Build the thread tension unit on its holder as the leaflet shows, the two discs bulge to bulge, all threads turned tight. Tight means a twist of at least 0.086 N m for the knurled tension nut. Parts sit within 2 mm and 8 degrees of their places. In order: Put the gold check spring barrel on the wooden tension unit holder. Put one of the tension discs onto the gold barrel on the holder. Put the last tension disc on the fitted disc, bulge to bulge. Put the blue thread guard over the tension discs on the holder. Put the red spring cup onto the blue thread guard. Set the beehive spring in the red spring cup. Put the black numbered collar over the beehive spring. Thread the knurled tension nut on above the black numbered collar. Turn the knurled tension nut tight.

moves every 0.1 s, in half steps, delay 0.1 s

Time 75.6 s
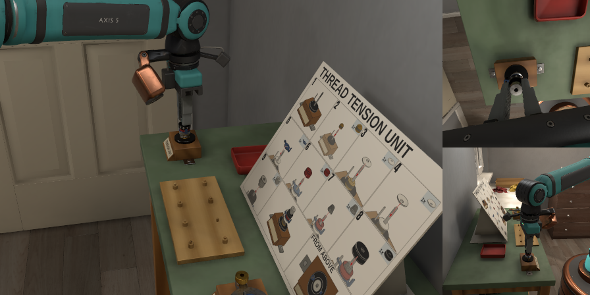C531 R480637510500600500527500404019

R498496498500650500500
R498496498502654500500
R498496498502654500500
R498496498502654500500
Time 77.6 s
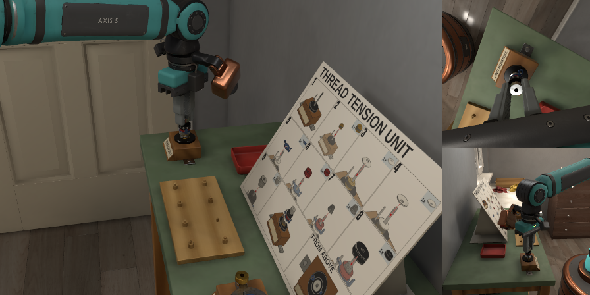C531 R480637510500600501569499573019

R498496498500652500500
R498496498500652502500
R498496498500654502500
R498496498500646502500
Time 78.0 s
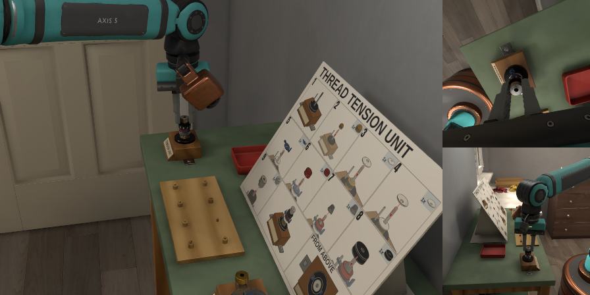C531 R480637510501600501599500487019

R498494498500608502500
hold
hold
R498494498500508500500
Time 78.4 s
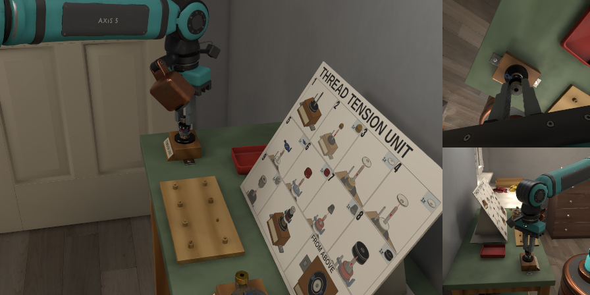C531 R480637510500600500583500445019

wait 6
R498492496
hold
hold
R498492498500500500510
R498492498500500500507
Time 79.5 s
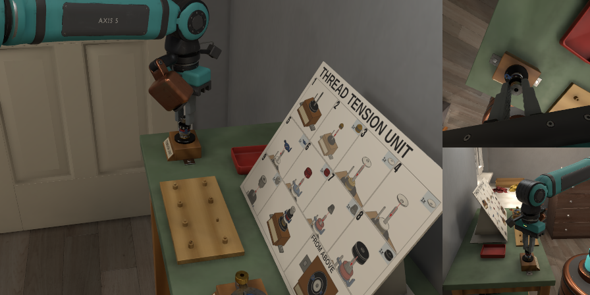C531 R480637510500600501582500443019

hold
hold
R498498498500474500500
R498498498500430500500
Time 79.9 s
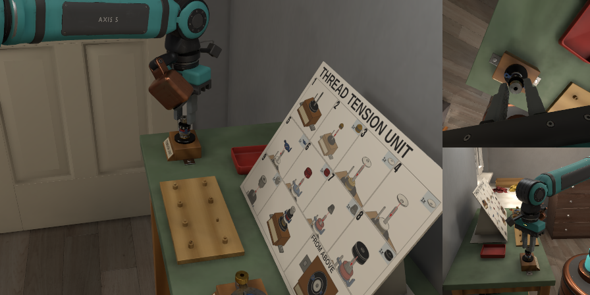C531 R480636510500600501582500443026

R498496498500388498500
R498498498500362498500
R496496498500352498500
R496498498500348498500
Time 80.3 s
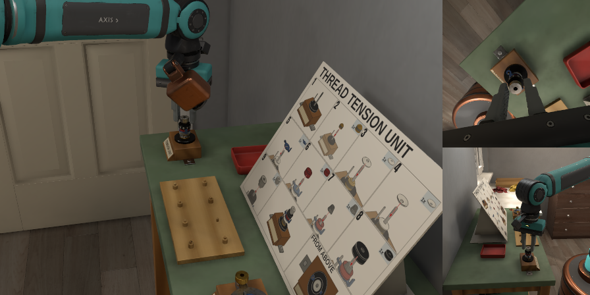C531 R480636510500600501599500487026

R498496500500346498500
R498498500500346498500
R498496500500346498500
R498498498500346498500
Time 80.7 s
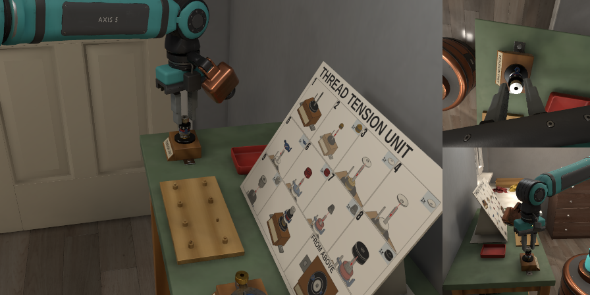C531 R480636510500600501576500565026

R498496498500346500500
R498498498500346500500
R498496498500346500500
R498498498500348498500
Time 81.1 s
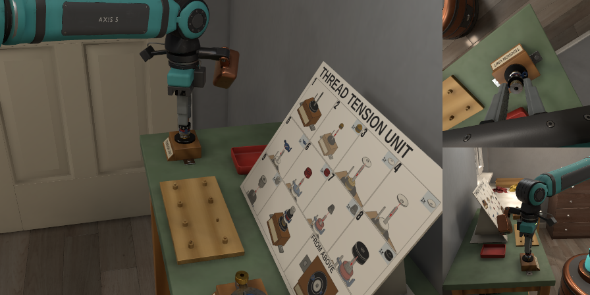C531 R480636510500600500492500600026

R498496498500348498500
R498496498500346498500
R498496498500346500500
R498498498500346500500
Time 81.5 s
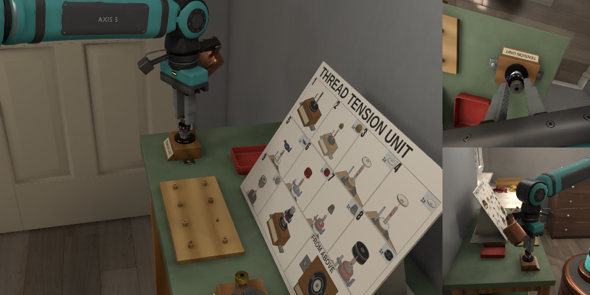C531 R480636510501600500428500569026

R498498498500346500500
R498498498500346500500
R498496498500346500500
R498496500500348500500
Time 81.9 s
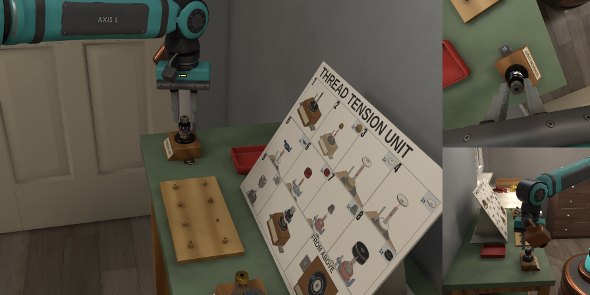C531 R480636509501600500400501492026

R498496500500348500500
R498498500500348500500
R498498498500346500500
R498498498498346500500
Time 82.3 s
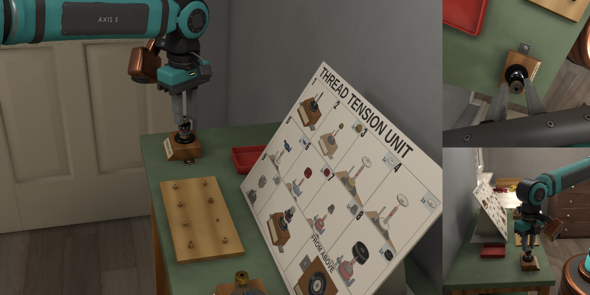C531 R480636510500600501447501415026

R496496498498346498500
R496496498500346498500
R496496498500372500500
R498498498500416500500
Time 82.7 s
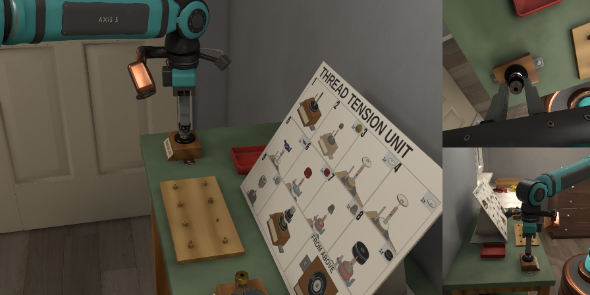C531 R480636510500600500518500402026

hold
hold
R498496500500496500489
hold
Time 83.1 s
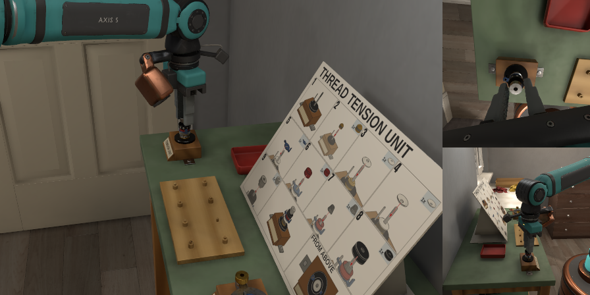C531 R480636509500600500552500415026

R498496498
R498496498500500498493
R498496498500526498500
R498496498500570500504
R498496498500612500500
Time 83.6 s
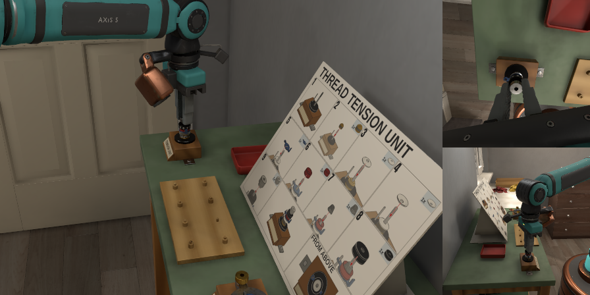C531 R480636510500600501551500414019

R498496498500638500500
R498496498500648500500
R498496498500652500500
R498496498502654500500
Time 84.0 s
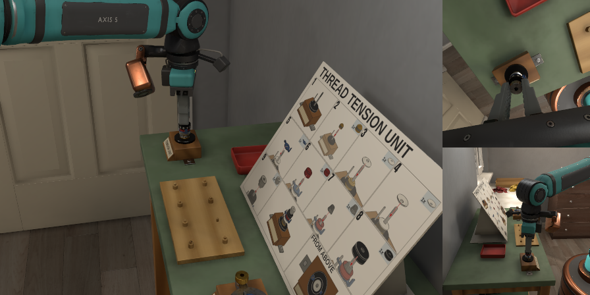C531 R480636510500600500487500401019

R498496498502654500500
R498496498502654500500
R498496498502654500500
R498496498502654500500
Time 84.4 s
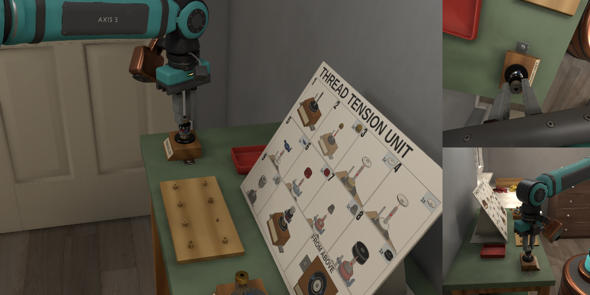C531 R480636510500600500418500443019

R498496498500654500500
R498496498500654500500
R498496498500654500500
R498496498500652500500
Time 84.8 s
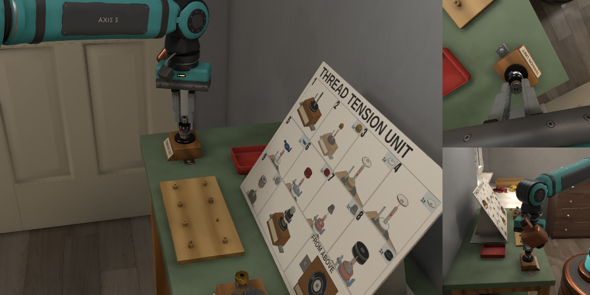C531 R480636510500600500406500533019

R498496498500652500500
R498496498500654500500
R498496498500654500500
R498496498500654500500
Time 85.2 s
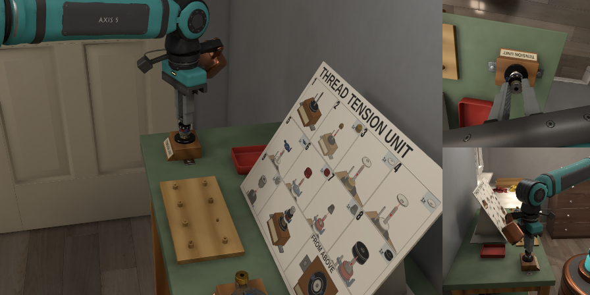C531 R480636510500600500452500588019

R498496498500654500500
R498496498500654500500
R498496498500654500500
R498494498500652500500
